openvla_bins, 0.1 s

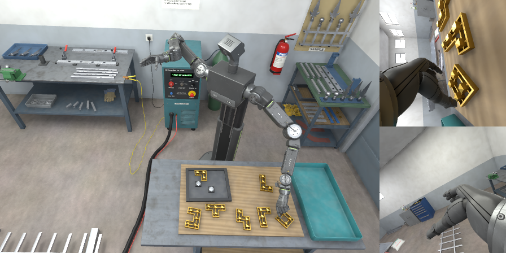R -243 -359 1425, -39 79 -47, -92 -37 13, 81, tips 13 -10 103, 18 89 104, 3 90 105, -11 90 102, -24 88 86. L 569 520 1450, 41 90 18, 76 -44 48, 49, tips 12 3 104, 12 -80 105, 5 -36 62, -9 -34 56, -18 -33 50. Base. Camera 1446, 4 -70 -71

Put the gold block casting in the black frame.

128 128 128 128 128 128 255 128 128 128 128 128 128 128 128 128 128 128 128 128 128 128 128 130 130 128 128 128 154 128 128 128 128 128 128 128 128 128 128 128 128 128 128 128 128 128 128
